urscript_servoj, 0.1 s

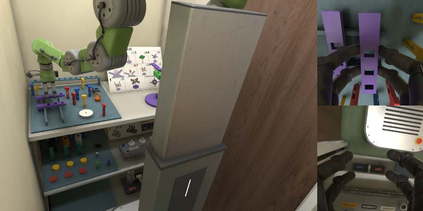R joints -4 -16 -3 82 155 89 58, 215 -185 665, -21 0 -98, -17 99 3, 50, tips 18 -33 147, 18 33 147, -18 33 147, -18 -33 147. L joints 24 19 35 37 144 111 -59, 559 406 909, 1 0 -100, 100 1 1, 20, tips 18 16 146, 18 -19 146, -18 -19 146, -18 17 146. Torso joints 830. Base. Camera -535 403 1469, 74 -46 -49, -46 -88 13
servoj([-0.0673, -0.2850, -0.0467, 1.4230, 2.6990, 1.5474, 1.0070]) # right
rq_move(154) # right
set_thumb([0.018, -0.033, 0.147]) # right
set_index([0.018, 0.033, 0.147]) # right
set_middle([-0.018, 0.033, 0.147]) # right
set_ring([-0.018, -0.033, 0.147]) # right
servoj([0.4134, 0.3344, 0.6150, 0.6505, 2.5140, 1.9436, -1.0345]) # left
rq_move(215) # left
set_thumb([0.018, 0.016, 0.146]) # left
set_index([0.018, -0.019, 0.146]) # left
set_middle([-0.018, -0.019, 0.146]) # left
set_ring([-0.018, 0.017, 0.146]) # left
set_torso([0.830])
set_base([0.000, 0.000, 0.0000])

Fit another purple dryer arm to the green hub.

servoj([-0.0661, -0.2814, -0.0518, 1.4215, 2.7006, 1.5434, 1.0073]) # right
set_ring([-0.018, -0.034, 0.147]) # right
servoj([0.3867, 0.2533, 0.7677, 0.6802, 2.4303, 2.0978, -1.0913]) # left
rq_move(245) # left
set_thumb([0.018, -0.003, 0.137]) # left
set_index([0.018, 0.010, 0.133]) # left
set_middle([-0.018, 0.010, 0.133]) # left
set_ring([-0.018, -0.011, 0.133]) # left
set_torso([0.831])
set_base([0.000, 0.000, 0.0001])
